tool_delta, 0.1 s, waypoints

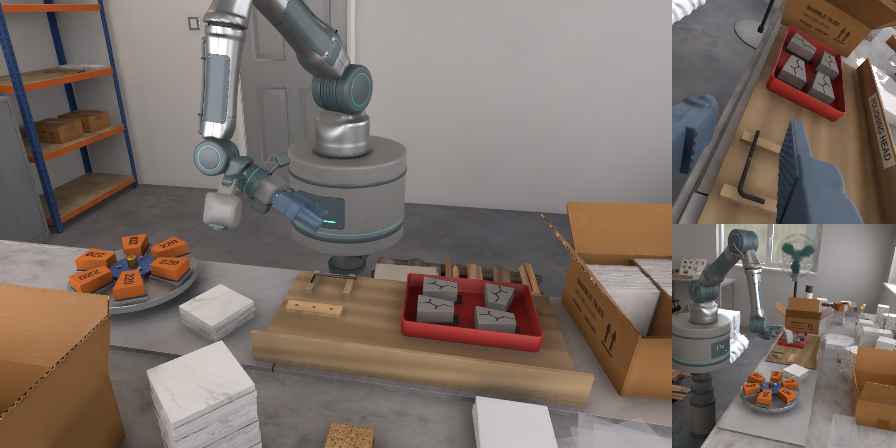R -44 406 878, 83 49 -27, -19 -21 -96, 50. Base. Camera 1353, 0 42 91, 100 1 0

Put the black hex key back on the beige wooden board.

done
